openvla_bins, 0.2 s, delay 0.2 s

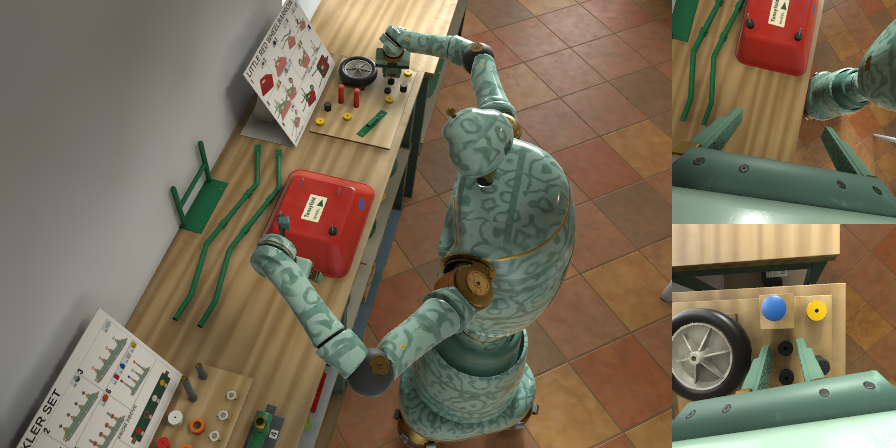R 189 -510 2269, 4 29 96, 99 8 -7, 34. L -97 109 1515, 13 21 97, 95 25 -18, 110. Base. Camera 2391, 0 -59 -80

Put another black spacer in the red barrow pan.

128 128 128 128 128 129 80 128 128 128 128 128 128 255 128 128 128
